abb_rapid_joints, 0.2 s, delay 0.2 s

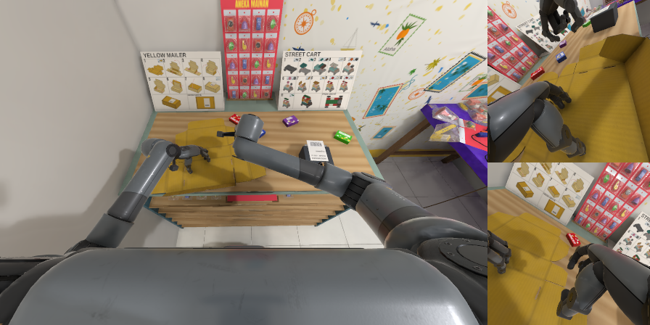R joints 38 27 -60 101 17 -77 75, 554 23 122, -6 13 -99, 100 -1 -7, 25, tips 17 18 108, 26 74 109, 6 44 75, -13 40 67. L joints 3 31 -15 102 53 -64 -26, 511 209 27, -7 -10 -99, -71 70 -2, 78, tips 16 2 123, 28 -93 125, 6 -90 123, -17 -94 121. Torso joints 776. Base. Head 0 58. Camera 115 0 676, 53 0 -85, 0 -100 0
T_ROB_R: MoveAbsJ [38.4,26.8,-59.9,101.4,17.2,-77.0,74.7], vmax, fine, tool0;
T_ROB_R: g_MoveTo 25.0;
T_ROB_R: Set_thumb [17.2,17.6,108.2];
T_ROB_R: Set_index [26.5,74.3,109.1];
T_ROB_R: Set_middle [5.6,43.9,74.6];
T_ROB_R: Set_ring [-13.1,40.3,67.0];
T_ROB_L: MoveAbsJ [3.5,31.3,-15.4,102.1,53.5,-63.7,-26.0], vmax, fine, tool0;
T_ROB_L: g_MoveTo 77.7;
T_ROB_L: Set_thumb [16.1,2.5,123.0];
T_ROB_L: Set_index [27.8,-93.2,124.9];
T_ROB_L: Set_middle [5.6,-90.2,123.1];
T_ROB_L: Set_ring [-16.8,-93.6,120.8];
Set_torso [775.7];
Set_base [0.0,0.0,0.0];
Set_head [0.1,58.0];

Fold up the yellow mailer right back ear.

T_ROB_R: MoveAbsJ [39.2,15.7,-57.7,88.8,8.1,-92.8,97.5], vmax, fine, tool0;
T_ROB_R: g_MoveTo 25.7;
T_ROB_R: Set_thumb [17.0,16.7,107.8];
T_ROB_R: Set_index [26.6,74.9,109.0];
T_ROB_R: Set_middle [5.6,44.0,74.8];
T_ROB_R: Set_ring [-13.1,40.4,67.4];
T_ROB_L: MoveAbsJ [4.1,31.0,-16.1,100.0,54.0,-64.1,-26.3], vmax, fine, tool0;
T_ROB_L: g_MoveTo 76.4;
T_ROB_L: Set_thumb [16.8,-0.1,123.5];
T_ROB_L: Set_index [27.7,-93.4,124.8];
T_ROB_L: Set_middle [5.6,-93.7,124.3];
T_ROB_L: Set_ring [-16.8,-94.9,121.1];
